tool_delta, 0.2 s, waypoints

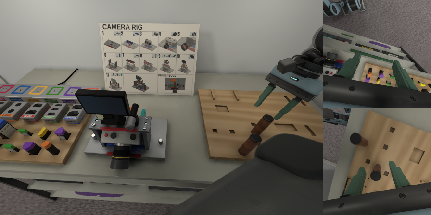R 327 308 285, -23 96 -13, -49 0 87, 52. L -349 193 11, 0 100 0, -100 0 -3, 70. Base. Head -27 47. Camera 463, 0 73 69, 100 0 0

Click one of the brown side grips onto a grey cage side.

R478486503500500506500 L500500500500500500500 B500500500
